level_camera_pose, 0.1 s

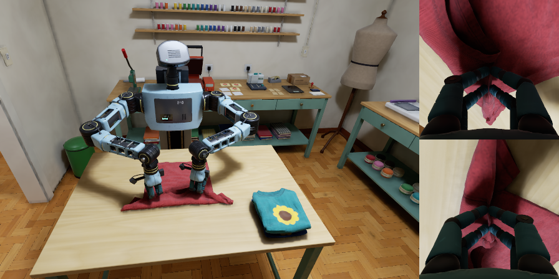R -223 752 731, 0 100 0, -52 0 86, 0, tips 19 -9 128, 19 6 128, -19 7 128, -19 -7 128. L -25 752 767, 0 100 0, 33 0 95, 0, tips 19 8 128, 19 -6 127, -19 -8 128, -19 7 128. Base. Camera 788, 2 53 85, 100 -4 0
R444688433500600500448500586000t500500500i500500500m500500500r500500500 L494688442500600500533500595000t500500500i500500500m500500500r500500500 B500500500

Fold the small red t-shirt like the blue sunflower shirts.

R444684432500600500451500587000t500521489i500470479m500469478r500531479 L494684441500600500529500596000t500479488i500529479m500532477r500468477
